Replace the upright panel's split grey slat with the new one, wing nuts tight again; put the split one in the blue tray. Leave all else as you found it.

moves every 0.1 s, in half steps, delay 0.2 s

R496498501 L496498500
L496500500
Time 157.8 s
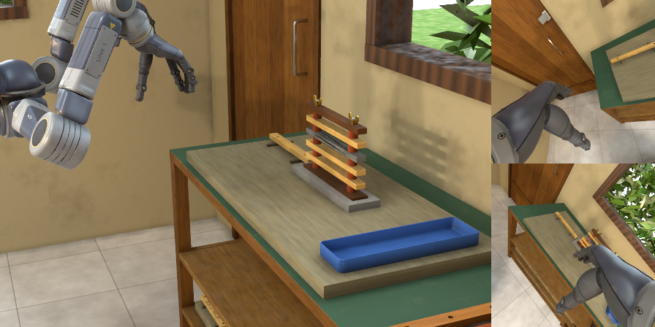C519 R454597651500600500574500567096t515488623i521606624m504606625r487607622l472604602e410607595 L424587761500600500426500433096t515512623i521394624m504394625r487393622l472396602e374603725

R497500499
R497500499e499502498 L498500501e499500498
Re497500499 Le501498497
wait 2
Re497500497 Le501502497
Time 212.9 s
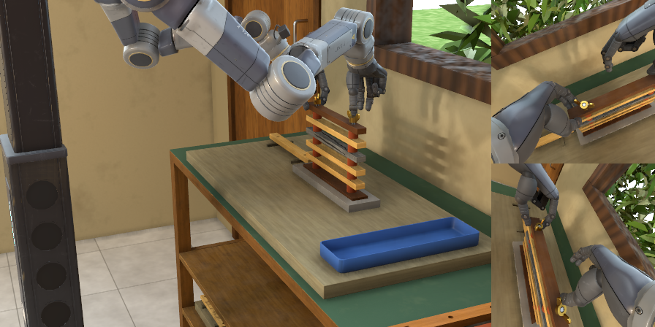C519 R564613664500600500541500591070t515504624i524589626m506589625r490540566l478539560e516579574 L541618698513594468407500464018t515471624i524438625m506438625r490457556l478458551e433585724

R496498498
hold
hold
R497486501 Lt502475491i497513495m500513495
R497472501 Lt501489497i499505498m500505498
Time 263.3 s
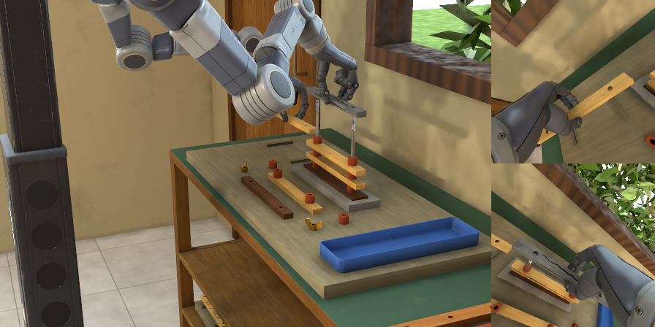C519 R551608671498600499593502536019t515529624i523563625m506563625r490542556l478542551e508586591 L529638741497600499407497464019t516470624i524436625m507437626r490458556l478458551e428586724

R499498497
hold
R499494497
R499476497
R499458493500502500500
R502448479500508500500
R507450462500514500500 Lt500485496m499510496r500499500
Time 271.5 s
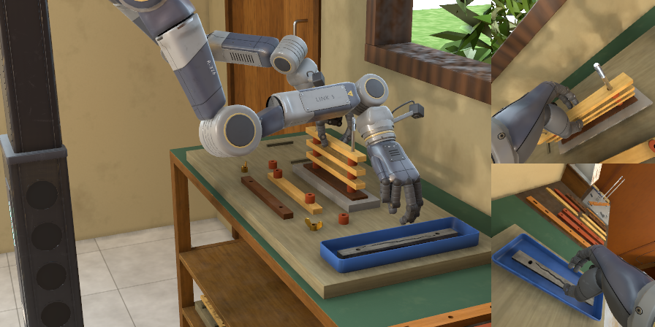C519 R573644585500600503539503408032t515523624i524570625m506570625r490541566l478539559e492597572 L551634672498600500406498467032t515477624i524430625m506430625r490459562l479461556e461583708

hold
R497498501502498501500t500502500i500499500m500499500 L498494499r500501501l501500502
R494500504500492500500t500501500 L498476499r500501501
R492500508500486500500t500501500 L498454499
R488500512500476500500 L497428501r500500501l500500501e517474516
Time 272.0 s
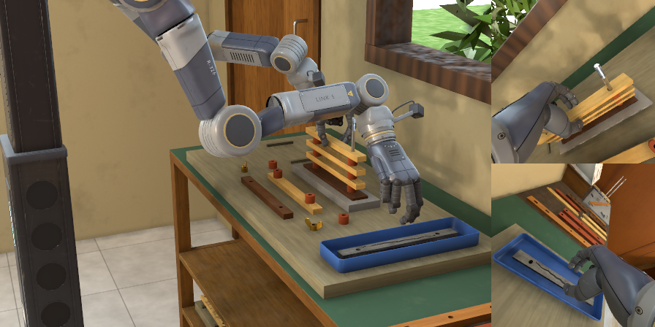C519 R573644585499600504540504408031t515524624i524570625m506570625r490541566l478539559e492597572 L551633671497600500406497466032t515477624i524430625m506430625r490459565l479461558e461582708

R486500518500468500500 L497406503
R485500520501466498500 L494396504
R485500520501466498500 L488400508500502500500t500499500i499499500
R483502519498464499500 L471430527500512500500t500495499i499501500m500502500r500500499l500500499e490480535
R483502519498464499500 L454464548500524500500t500499500m500501500r500501500l501500500
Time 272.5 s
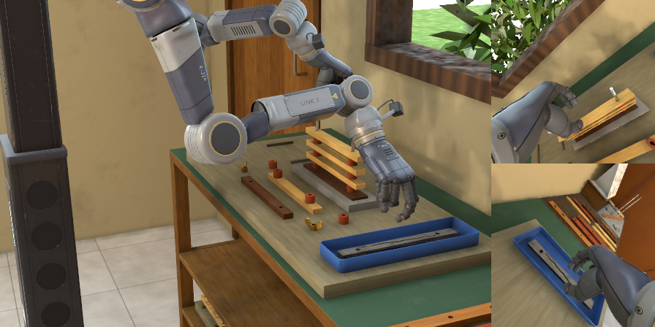C519 R570644589499600504562503422030t515524624i524569625m506569625r490541566l478539559e486600570 L550611672498600500406498467032t515477625i524430625m506430625r490460566l479461560e465576711

R485500522500464500500 L440500566499530502500t500496499i500501500r500500499
R485500522500464500500 L433524574499532502500t500502500r500500501
R485500522500464500500 L430534575500532500500e395528539
R485502520501466498500 L429536572500532500500e394522532
R486502518501466498500 L432534571499532502500
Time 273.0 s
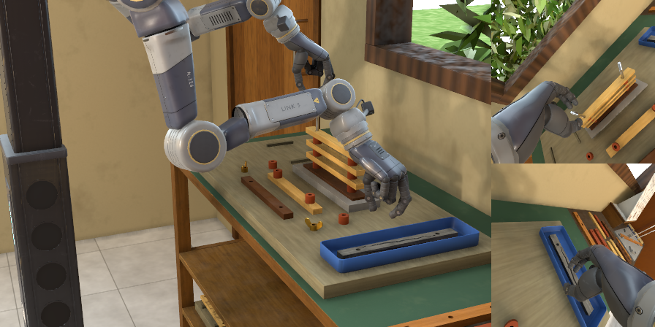C519 R567645595498600502585503447030t515524624i524569625m506569625r490541566l478539559e477603570 L537607687498600500401498490028t515474624i523431625m506431625r490460566l479461560e450578723

R484502517500464500500 L434536570499532502500
R486502518500464500500 L438548565500530500500
R485502520500464500500 L447564556500528500500
R485502520500464500500 L464582539500518500500e452514486
R486502518500464500500 L481594520e472518480
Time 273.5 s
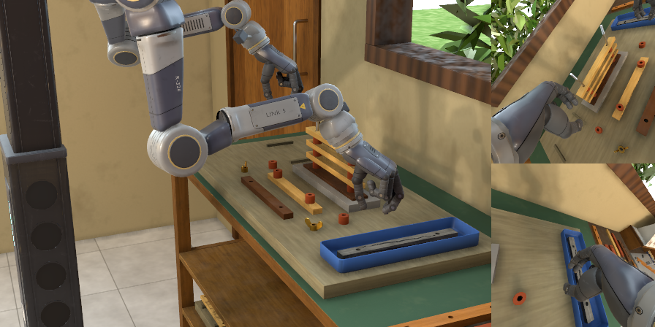C519 R563646600497600501598503478030t515524624i524569625m506569625r490541566l478539559e469605570 L519619706498600500402498519030t515476624i523431625m506431625r490460566l479461560e423584727

R487502516500464500500 L491598507
R487502516501464498500 L497592501502500501500
R484502517501466498500 L498566499
R484502517500466500500 L496540498
R485502520500464500500 L498520499
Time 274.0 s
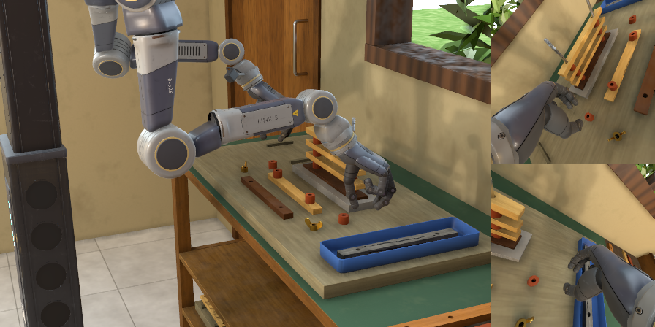C519 R560647605498600500599502513030t515524624i524569625m506569625r490541566l478539559e464605571 L516644710497600500403497524030t515476624i523431625m506431625r490460566l479461560e415590721

R485502520500464500500e504498491 L498512499
R484502517500464500500
R485502515500464500500 L499502497
R485502520500464500500
R486502518500464500500
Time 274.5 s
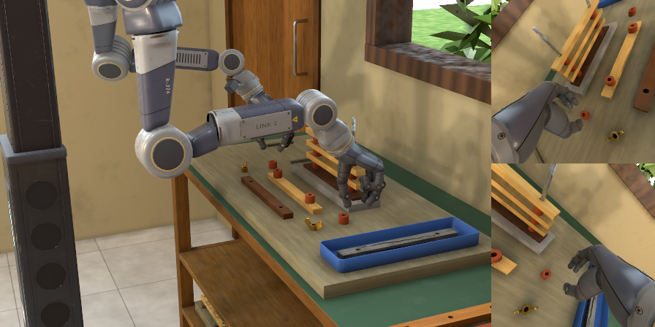C519 R556647611498600499589502545030t515524624i524569625m506569625r490541566l478539559e463605571 L516648710497600501403497524030t515476624i523431625m506431625r490460566l479461560e415591719

R486502518500464500500 L498498499
R486502518500464500500
R484502517500466500500
R487500516500470500500
R489500511500478500500
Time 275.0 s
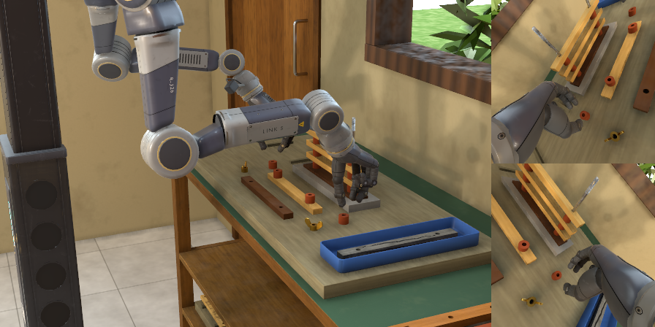C519 R552648616498600498569503572030t515524624i524569625m506569625r490541566l478539559e465605569 L516649710497600501403497524030t515476624i523431625m506431625r490460566l479461560e415591719

R493500506500486500500
R497500503500492500500
R497500503500496500500
R497500501500498500500
hold
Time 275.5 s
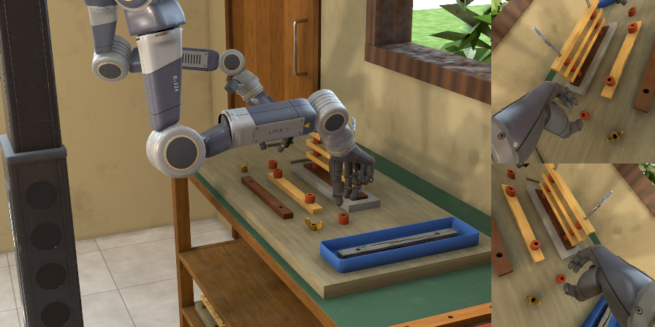C519 R551648619498600498557503582030t515524624i524569625m506569625r490541566l478539559e468604567 L516648710497600501403497524030t515476624i523431625m506431625r490460566l479461560e415591719

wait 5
L499498497
hold
hold
hold
R497516497 L499516497
R497532497 L498532499
R497540497 L498540499
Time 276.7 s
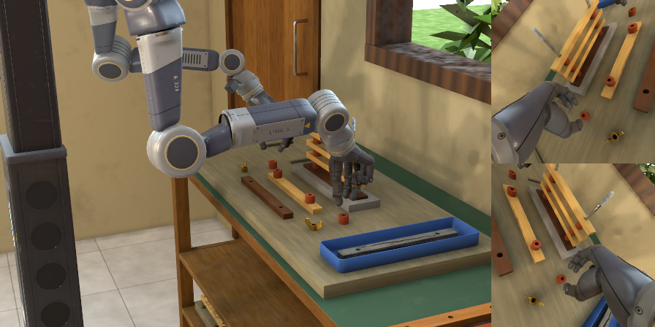C519 R551649619499600498557503582030t515524624i524569625m506569625r490541566l478539559e469604567 L516649710497600501403497524030t515476624i523431625m506431625r490460566l479461560e415591719

R498538499 L498538499
R498532499 L499532497
R498524499501498498500 L498524499
R498512499 L498512499
R498502499500500500500
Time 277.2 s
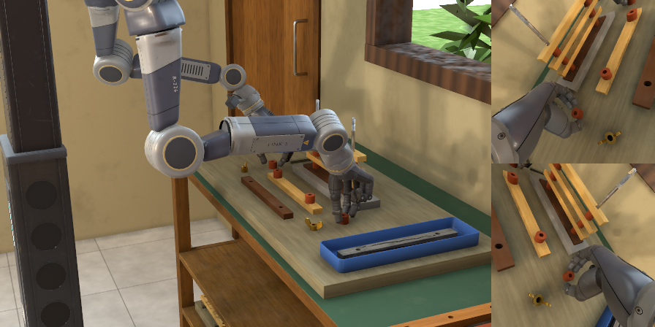C519 R551659619498600498556503583030t515524624i524569625m506569625r490541566l478539559e468604568 L516659710497600501403497524030t515476624i523431625m506431625r490460566l479461560e416593716

hold
Rt500504500i500496500m500496500 Lt500497500i500503500m500504500
Rt500505500i500495500m500495500 Lt500496500
Rt500505500i500495500m500495500 Li500503500m500505500
Rt500505500i500495500m500495500 Lt500497500i500503500m500505500
Rt500504500i500495500m500495500 Lt500497500i500503500m500505500
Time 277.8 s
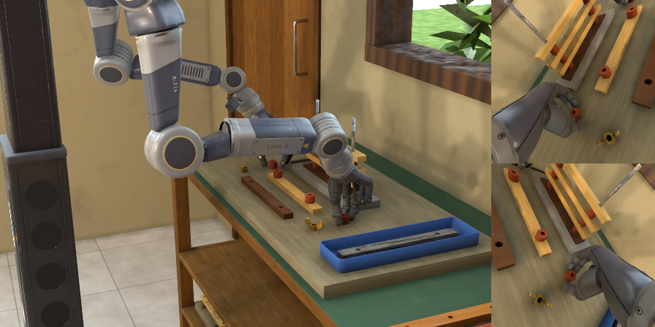C519 R551660619499600498556503583024t515527624i524566625m506566625r490541566l478539559e468604568 L516660710497600501403497524025t515474624i523433625m506434625r490460566l479461560e416593716

Rt500504500i500495500m500495500 Lt500497500i500503500m500505500
Rt500501500i500499500m500499500 Lt500497500i500503500m500505500
Rt501507498i500498499m500498499r500500499 Lt499502500i500503500m501500500
Rt501512496i499495498m500496497r500500497l501500498 Li500504500
Rt501515495i499493498m500493497 Lt500498499i500499500m500502499
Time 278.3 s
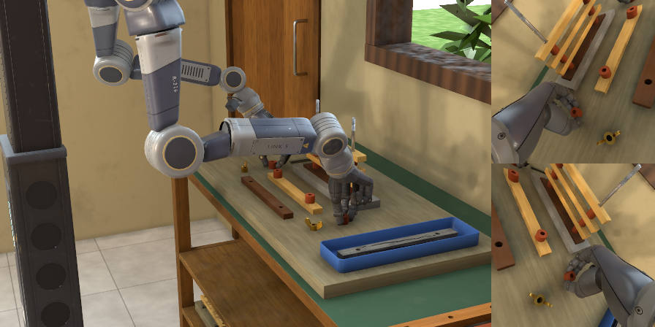C519 R551660619499600498556503583016t515530625i524561626m506561626r490541566l478539559e468604568 L516660710497600501403497524017t516470624i524437625m506440625r490460566l479461560e416593716

Rr500500497l501501497 Lt501491498i500501499m500505498r500500498l500500499
Ri498491497r500500497 Lt501490498r500500497l500500497
Rl501500498 Lt500494499
Rm499493497r500500497l500500498 Lt500494499i499503500m499504499r500500497l501500497
Lt500493498i499504499m499505498r500500497l501500497
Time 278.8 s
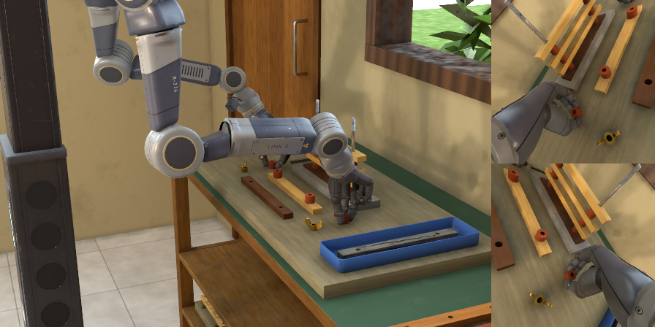C519 R551660619499600498556503583013t515533624i524561626m506561625r490541562l479540556e468604568 L516660710497600501403497524015t515469624i524438625m507441625r490460565l479461559e416593716

Rt502513496r500501497l500500498 Lt500491498
Li499504499m500505498r500500497l500500498
R498496499r500501497l500501498 L498496499t500491498r500500497l500500498
R498480499 L498478499e500492511
R498458499 L498458499r500499497l500499498e496490516
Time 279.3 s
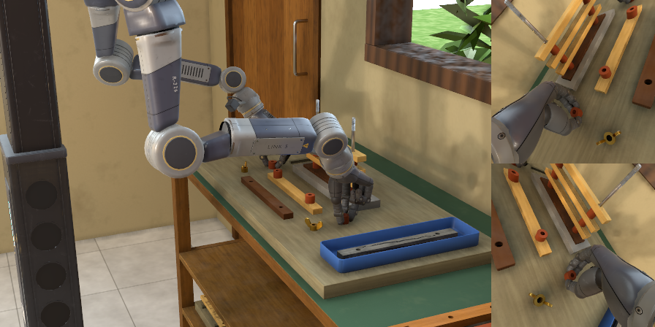C519 R551660619499600498556503583013t515533624i524561625m506560625r490541558l479540553e468604568 L516660710497600501403497524014t515469624i523438625m506442625r490460561l479461555e416593716

R499432497r500501499l500501498 L498432499e494488519
R498414499 L498414499e497484523
R498404499 L498404499e502478527
R499402502 L502402496t500490497i500505498r499499499l500499499e509476530
R503404514 L514402488m500506498e524474531
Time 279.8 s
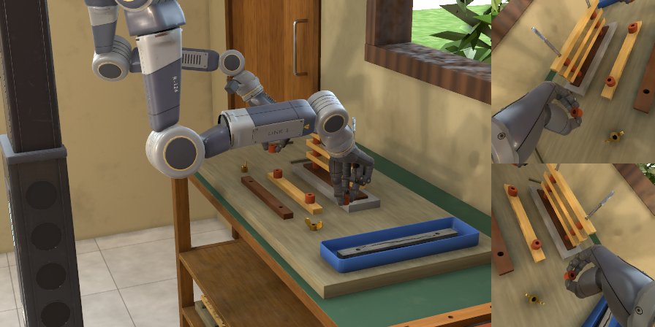C519 R551646619499600498556502583013t515533624i524561625m506560625r490542556l478542551e468604567 L516646710498600501403497524014t515469624i523438625m506442625r491459557l479460552e415591720

R507408531e569480474 L526408478t500488496i499506498m500507497e543470533
R512420550 L543420468r500498499l500499500e561468532
R516432565 L557432461
R519440575 L566440456
R520444577 L567446454
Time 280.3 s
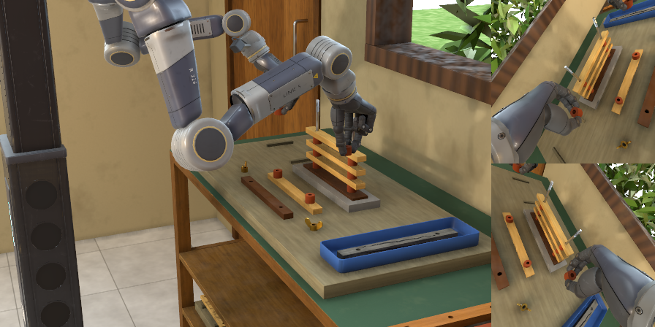C519 R552621625499600498556503583013t515533624i524561625m506560625r490542556l478542550e483600562 L521621706497600501403497524014t515468624i524439625m506442625r490458556l478459551e423583728

R519448575 L564448455
R516454567 L556454458
R509476547 L538478470
R503500525 L518500483
R500508511 L507508494
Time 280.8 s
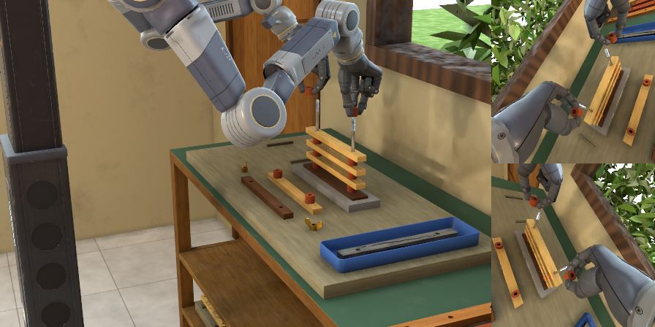C519 R558607646498600497556503583013t515533624i524561625m506560625r490542556l478542550e504590569 L539607695497600501403497524014t515468624i523439625m507442625r490457556l478458551e446574730

R498506504 L502506494e506496500
hold
R498502499 L500500500
hold
hold
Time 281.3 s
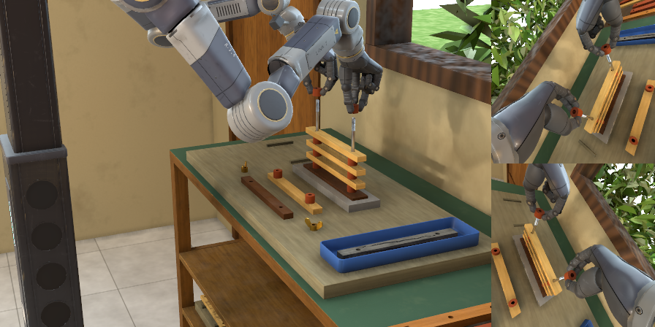C519 R559607650499600498556503583013t515533624i524561625m506560625r490542556l478542550e506589571 L543608692497600501403497524014t515468624i523439625m507442625r490457556l478458551e449573729

R498498499
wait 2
R498502499505500498500 L496504498502500496500
R498508499508500497500 L496508498503500493500
R498512499505500498500 L496510498502500494500
R498512499503500499500 L498510499
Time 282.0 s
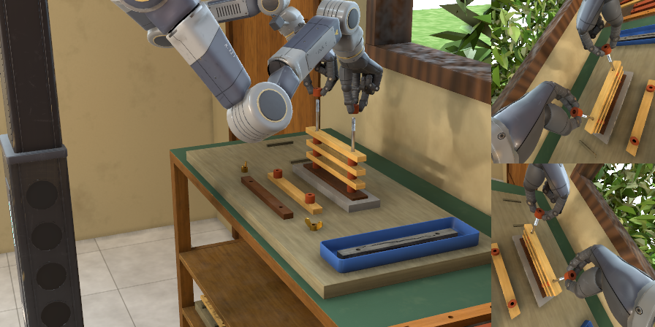C519 R559608650499600499556501583013t515533624i524561625m506560625r490542556l478542550e505589571 L543608692498600501403498524014t515468624i523439625m507442625r490457556l478458551e448573729

R498514499 L498512499
R498514499 L498512499
L498508499
hold
hold
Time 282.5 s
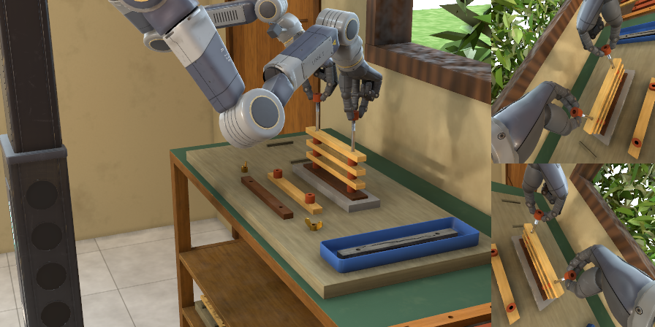C519 R559612650500600502556499583013t515533624i524561625m506560625r490542556l478542550e502592570 L543611692501600502403500524014t515469624i523439625m507442625r490457556l478458551e446576728

Rt501513496m501495498r499501500
R498502499 L498502499
R498518499 L498518499
R496534498 L498536499
R496546498 L498546499
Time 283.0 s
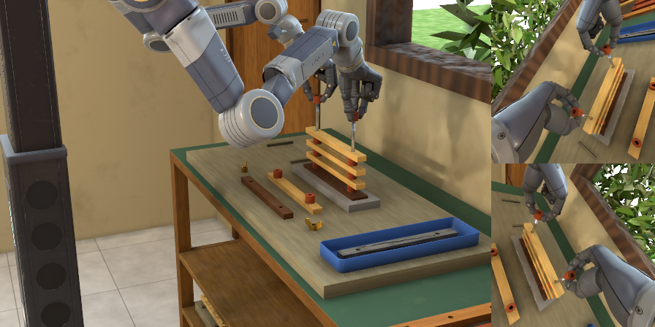C519 R559612650500600502556498583013t515532624i524561625m506560625r490543556l478542550e502592570 L543612692501600502403500524014t515469624i523439625m507442625r490457556l478458551e446576728

R498550499 L498548499501500498500
R498548499 L498548499e493512491
R498544499501500498500 L498546499
R498534499 L498536499
R496524498t501510497i499494498m500496498 L496524498t499491498i500504499m499506498
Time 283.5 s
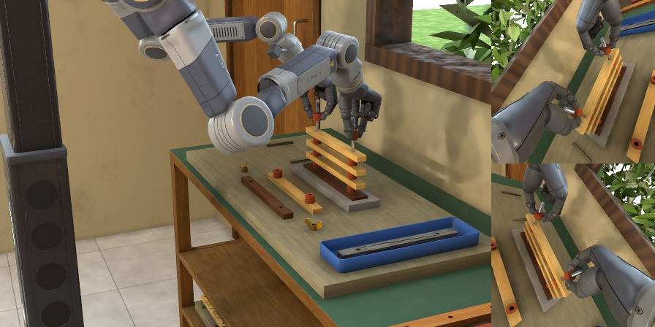C519 R559624650500600502556499583013t515532624i524561625m507560625r489543556l478542550e497595570 L543624692501600502403501524014t515469624i523439625m507442625r490457556l478458551e444580725

R496512498t500503499i500498499m500498499 L498510499t500497499i500501499m500502499
Rt500499500i500501500m500501500 Lt500501500i500499500m500499500
Rt500498500i500502500m500502500 Lt500502500i500497500m501497500
Rt500497500i500504500m500504500 Lt500503500i500496500m500496500
Rt500496500i500504500m500504500 Lt500504500i500496500m500496500
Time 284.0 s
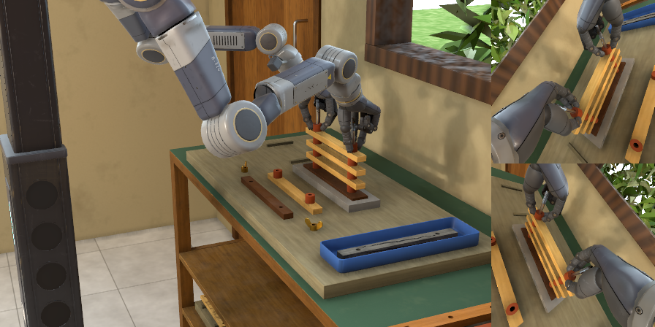C519 R559630650501600502556498583015t514531624i524562625m507561625r489543556l478542550e494596570 L543630692501600502403501524015t515470624i524438625m506441625r490457556l478458551e443582723

Rt501494500i500506500m500507500r500498503l501498504 Lt500505500i500495500m500492500r500502504l501502502
Rt501496500r500499503l500499503 Lt500503500i500495501m500493500r500501503l501503503
R499498497r500498506l501498506 Li500496501r500502507l501502506
Rl500499503 Lr500500504l500501504
Rl501498503 Lr500501503
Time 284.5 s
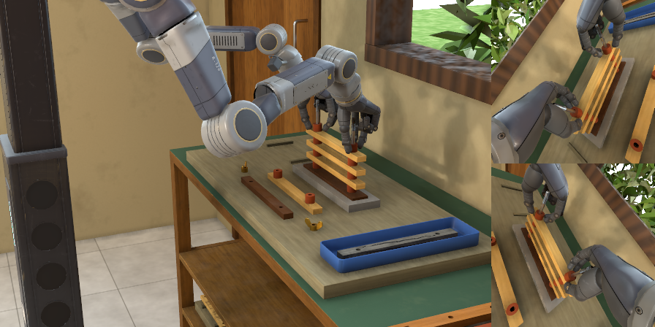C519 R559630650501600502556498583028t515525624i524568625m507568625r490542558l478540553e494596570 L543630692501600502403501524028t515475624i524432625m507433625r490458558l479460553e443582723

Rr500500502l501499503 Li500501500r500500502l500500502
Rr500500502 Lr500500502
Lr500500502
Rr500500502 Lr500500502l500500502
R498494499l500501501 L498496499
R498476499e515490495 L498476499r500501501
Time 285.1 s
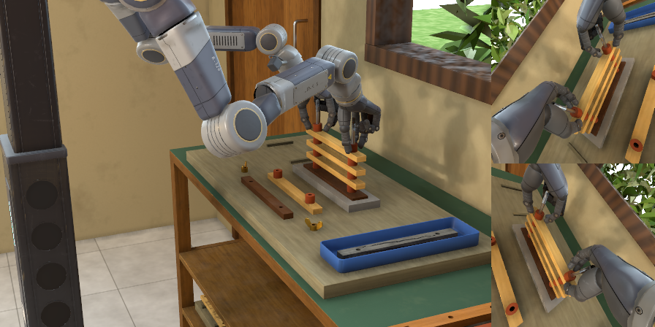C519 R559630650501600502556498583030t515525624i524569625m507570625r490541564l479538559e494596570 L543630692501600502403501524030t514475624i524431625m507431625r490459564l478461558e443582723

R498452499 L498452499r500501501
R498426499 L498424499
R494410498t500499500i500501500m500501500 L494408498500498500500t501501500i500499500m500499500
R486420492501508503500 L484418496499492502500e511472520
R476446484501518503500 L474444496497484501500e498486514
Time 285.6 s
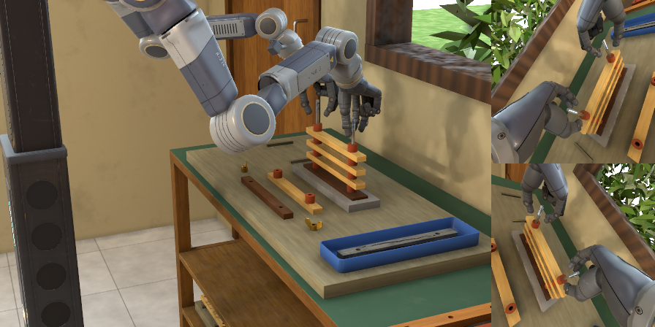C519 R559618650501600502556498583030t515525624i524569625m507570625r490541566l478539560e498594570 L543618693502600502403501524030t514475624i524431625m507431625r490460566l478461560e444579725

R467482475501526503500 L458482496496474500500
R456510471500532504500 L447512493495468502500
R450522469500536504500 L441524491495464502500
R453526468500536504500 L443524492495464502500
R457528469502536505500 L447526491495464502500
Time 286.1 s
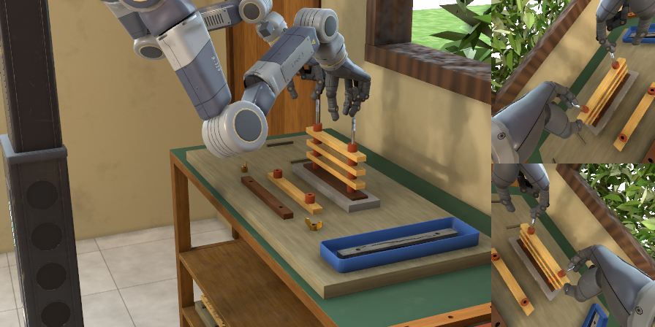C519 R551610644498600503573499568031t515524624i524570625m507571625r490541566l478539560e495596569 L533611691500600499400500502031t515476624i524430625m507430625r490460566l478461560e440580727

R459530472500536504500 L451530493495464502500e459536468
R463536474500534504500 L455536494495466502500e461534464
R468548478500530504500 L461546495495470502500e459536459
R475572483498518504500 L470570494497482501500e453532457
R481592488499506502500 L478592495e451526460
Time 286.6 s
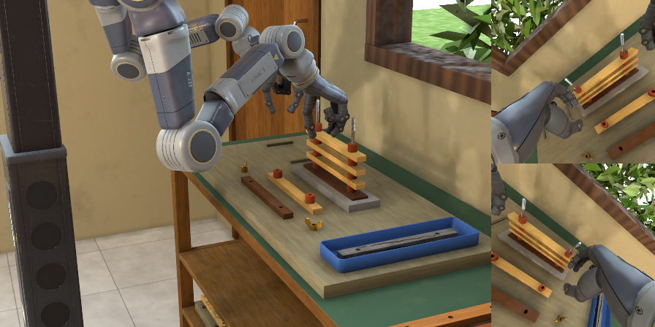C519 R540619637496600506591501541031t515524624i524570625m507571625r490541566l478539560e474604571 L520619689500600493405498469031t515476624i524430625m507430625r490460566l478461560e428591718

R490600494 L488600497e461520469
R497594497 L494596498e476514475
R501568498 L498570499
R501542498 L498542499
R498522499 L498522499
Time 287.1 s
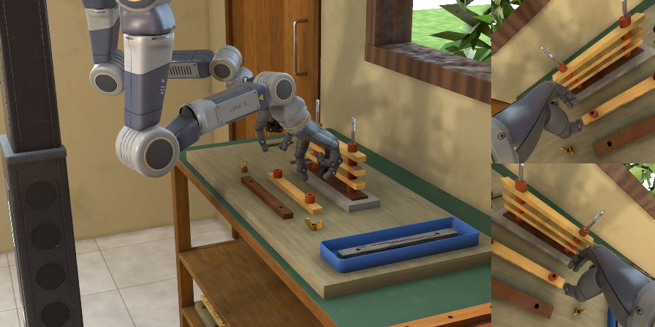C519 R537643635494600506593503536032t515524624i524570625m507571625r490541566l478539560e455606574 L516644689500600493407497465031t515476624i524430625m507430625r490460566l478461560e417598708

R496512498 L498512499
R496506498
R498502499 L498502499
hold
hold
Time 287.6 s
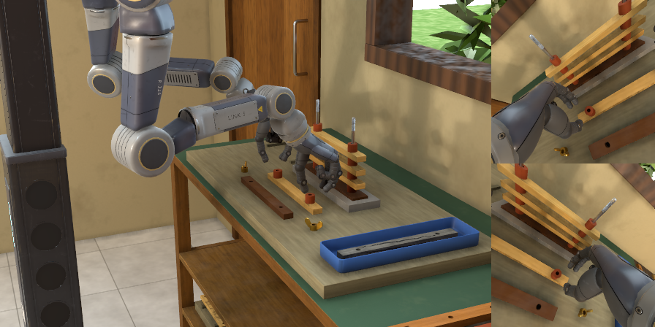C519 R537648635495600506593503536032t515524624i524570625m507571625r490541566l478539560e453605575 L516648689500600493406498465031t515476624i524430625m507430625r490460566l478461560e416599706

hold
R498516499 L499514497
R498532499501500498500 L496532498
R498540499 L496540498
R498538499 L498538499
R498532499 L498530499
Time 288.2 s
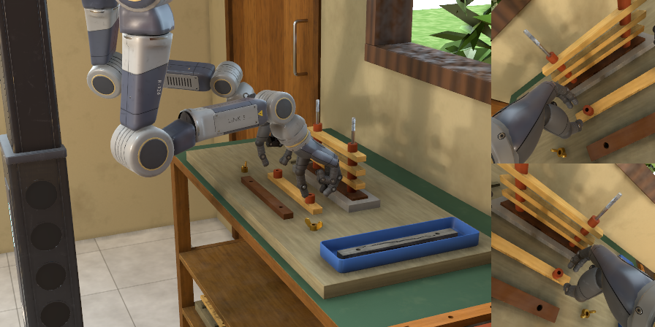C519 R537652635495600506593502536032t515524624i524570625m507571625r490541566l478539560e452605575 L516652689500600493406497465031t515476624i524430625m507430625r490460566l478461560e415599705

R499524497 L498522499
R499514497 L498512499
hold
hold
Rt500503500i500496500m500496500 Lt500497500i500505500m500504500
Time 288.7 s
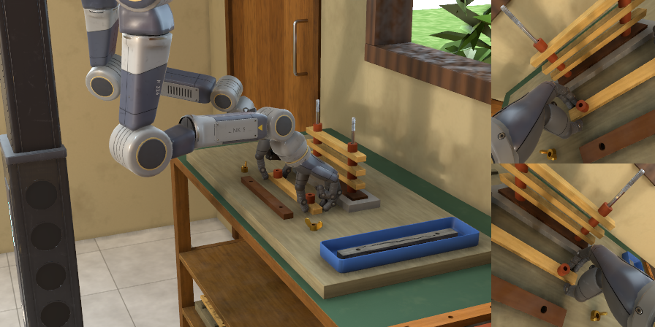C519 R537660635495600506593502536031t515524624i524570625m507570625r490541566l478539560e452605575 L516660689500600493406498465031t515476624i524430625m507430625r490460566l478461560e415600703

Rt500504500i500495500m500495500 Lt500496500m500505500
Ri500495500 Li500506500
Rt500503500i500495500m500495500 L498500499t500497500i500506500m500505500
Rt500503500i500495500m500495500 Lt500497500i500506500m500505500
Rt500499500i500499500 Lt500502500i500500499m500505500
Rt500502499i499498499m499499499 Lt500498500i499503499m500501500
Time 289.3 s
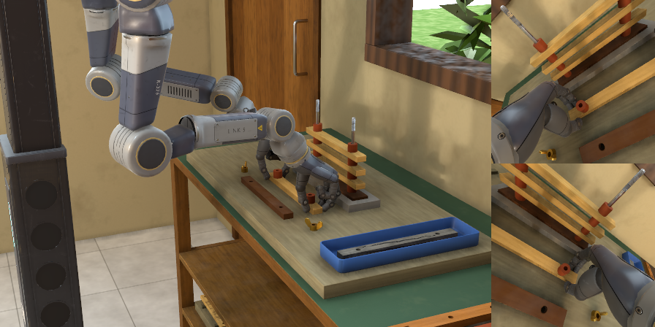C519 R537660635495600506593502536023t515527624i524565625m507565625r490541566l478539560e452605575 L516660689500600493406498465023t515473624i524436626m507435625r490460566l478461560e415600703

Rt501510498i499496499m499497499r500500499l500500498 Lt500490497i499505498m500502498r500500498l501500498
Rt502517496i499493498m499495498r500500497l501500497 Lt501482496i499509498m499505498r500500497
Rt502518495i499492497m500494497 Lt501482495m499506497l501499497
Ri499490497m500492497r500500497l501501497 Li499510497m499507497r500500497
Rr500500497 Lr500500497l501500497
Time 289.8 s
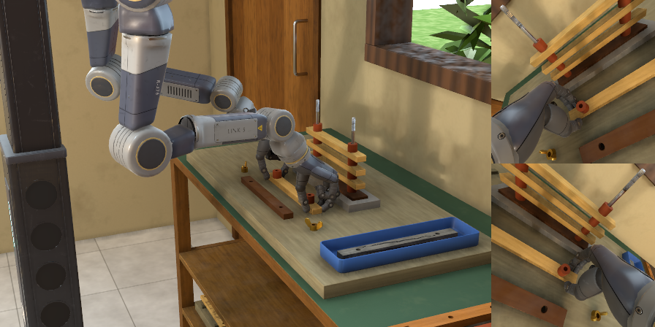C519 R537660635495600506593502536020t515528624i524563625m506563625r490541564l478539558e452605575 L516660689500600493406498465020t515473624i524438625m507437625r490460565l479461558e415600703

Rl500500498 Li498510497r500500497l500500498
Rr500500497l500500498 Lr500500497l500500498
Lm500506498r500500497l500500498
R498494499t501517495i498491497r500501497l500501498 L498496499
R498476499 L498476499r500499498l500499498
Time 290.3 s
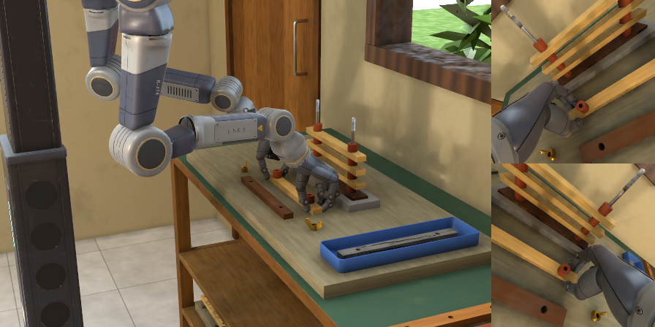C519 R537660635495600506593502536019t515529624i525563625m507563625r490541560l479540554e452605575 L516660689500600493407498465019t515472624i524438625m506438625r490460560l479460555e415600703

R498454499 L498454499e502492516
R498432499r500501498l500501498 L498432499
R498418499 L498416499r499499499l500499499
R498410499 L498410499
R500410500 L500412500499500502500
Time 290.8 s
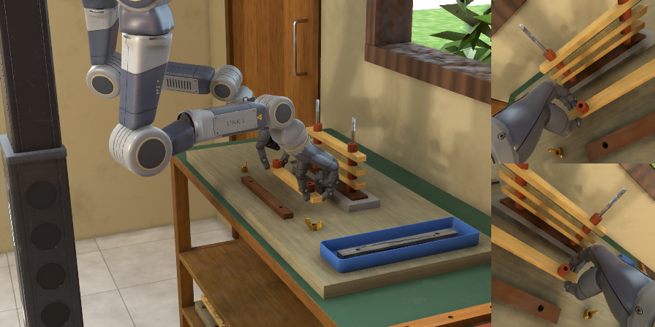C519 R537651635496600506593502536019t515529624i524563625m507563625r490542557l478541552e452605575 L516651689500600493407498465019t515472624i524438626m506438625r491459558l479459552e415599706

R508412501 L508414501r500499499l500499499e535484530
R517416505e586496479 L517414505e547478539
R532422511 L531420513e559472542
R546428515 L545428517501500498500e566466540
R555436518501500498500 L556438521e569460537
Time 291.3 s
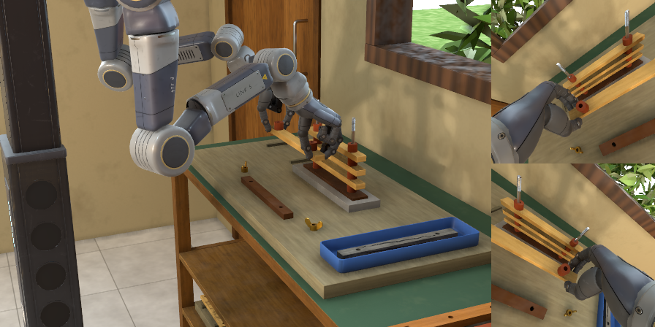C519 R539627636496600506593502536019t515529624i524563625m507563625r490542556l478542551e465605572 L518627690500600493407497464019t515472624i524438626m506438625r490458556l478458551e422595712

R561442521 L562442523501500498500e571456534
R562444523 L562444523e567454528
R558448522501500498500 L558448522501500498500e559458520
R540472514 L541472515e538472512
R520496508 L520496508501500498500
